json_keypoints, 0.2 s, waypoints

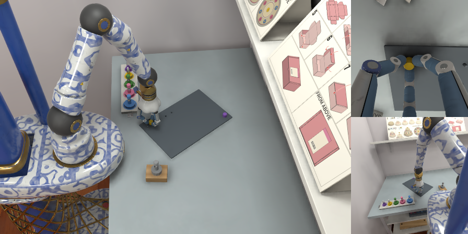R 341 191 25, 0 0 -100, 100 8 0, 14, tips 0 -15 146, 12 7 146, -14 8 146. Base. Camera 337 -819 1220, 7 65 -76, 99 -10 0
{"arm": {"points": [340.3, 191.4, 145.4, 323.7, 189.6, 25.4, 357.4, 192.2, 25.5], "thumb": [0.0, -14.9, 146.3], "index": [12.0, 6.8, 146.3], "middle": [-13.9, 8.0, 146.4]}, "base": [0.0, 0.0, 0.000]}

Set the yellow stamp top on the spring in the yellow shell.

{"arm": {"points": [335.1, 209.2, 159.2, 325.5, 207.4, 39.2, 345.3, 209.9, 39.2], "thumb": [0.0, -6.8, 142.7], "index": [2.1, 1.5, 140.9], "middle": [-3.7, 1.3, 141.0]}}
